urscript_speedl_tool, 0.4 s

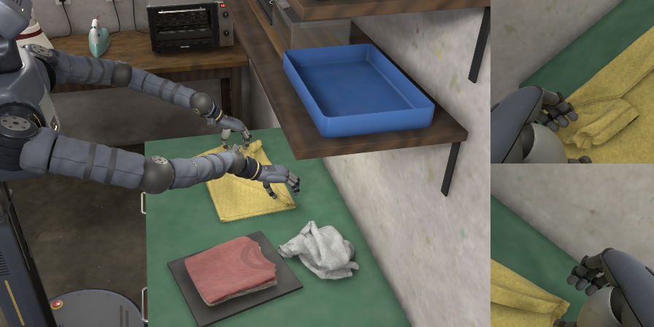R 102 997 1305, 32 95 7, 92 -32 20, 47, tips 15 16 125, 21 78 125, 4 78 125, -13 78 122, -28 80 109. L -52 1005 1586, 6 100 1, -98 7 -21, 47, tips 15 -15 124, 21 -78 125, 4 -78 125, -13 -78 122, -28 -80 109. Base. Camera 1856, -1 56 83, 100 2 0

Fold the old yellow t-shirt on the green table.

speedl(in_tool([-0.021, -0.082, -0.133, 0.33, -0.01, 0.00]), a=5) # right
rq_move(131) # right
set_thumb([0.000, 0.000, 0.000]) # right
set_index([0.000, 0.000, 0.000]) # right
set_middle([0.000, 0.000, 0.000]) # right
set_ring([0.000, 0.000, 0.000]) # right
set_little([0.000, 0.000, 0.000]) # right
speedl(in_tool([0.001, 0.056, -0.121, -0.12, -0.01, 0.00]), a=5) # left
rq_move(129) # left
set_thumb([0.000, 0.000, 0.000]) # left
set_index([0.000, 0.000, 0.000]) # left
set_middle([0.000, 0.000, 0.000]) # left
set_ring([0.000, 0.000, 0.000]) # left
set_little([0.000, 0.000, 0.000]) # left
set_base([0.000, 0.000, 0.000])
